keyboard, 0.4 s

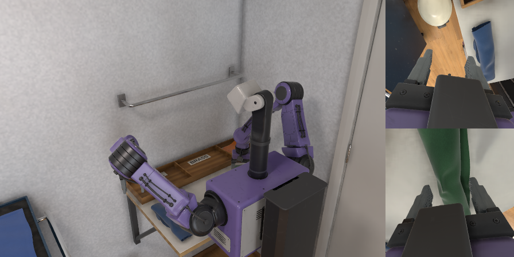R 215 951 1373, 0 100 0, 100 0 -8, 72. L -277 849 1124, 0 100 0, 100 0 9, 64. Base. Camera 1001, -1 45 89, 100 3 0

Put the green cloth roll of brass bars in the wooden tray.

R> f15
